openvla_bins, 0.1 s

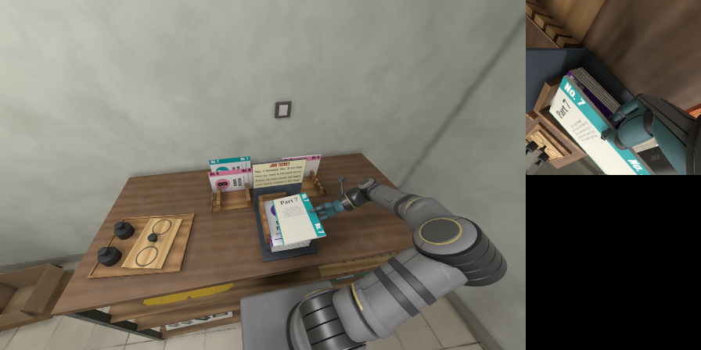R 188 145 673, -99 14 -3, 8 73 67, 0, tips 13 30 104, 17 43 105, 1 43 104. Base. Camera 695, 0 -74 -67

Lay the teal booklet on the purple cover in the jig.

125 127 134 128 132 125 0 128 128 128 128 128 128 128 128 128 128 128 128
